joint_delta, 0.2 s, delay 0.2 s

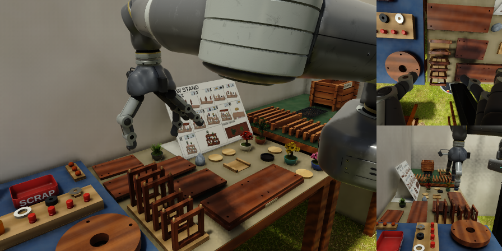R joints -77 82 -95 109 44 112 34, 538 182 261, 0 0 -100, -24 -97 0, 102, tips 0 -64 176, 30 125 157, 0 61 178, -30 125 157. Torso joints 835. Base. Camera 61 625 524, 60 -72 -35, -78 -63 -3

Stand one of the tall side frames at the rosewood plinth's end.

R500496499499495500501501t500500501i500501500m500500500r500501500 T458
